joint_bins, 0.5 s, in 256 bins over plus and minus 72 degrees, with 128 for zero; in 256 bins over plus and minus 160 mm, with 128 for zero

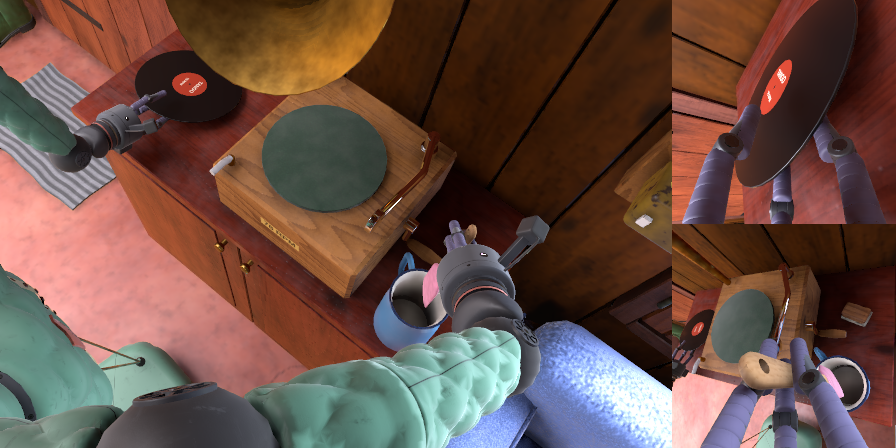R joints 33 24 16 84 56 43 64, 637 -383 408, 64 49 -59, 60 -80 -1, 13. L joints 35 54 63 47 -23 -61 136, 610 331 49, 94 13 -33, -4 -88 -47, 46. Torso joints 429. Camera 257 -434 1071, 37 24 -90, 68 -73 8

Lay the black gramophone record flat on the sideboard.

128 128 128 128 128 128 128 2 123 118 127 134 142 159 122 114 128
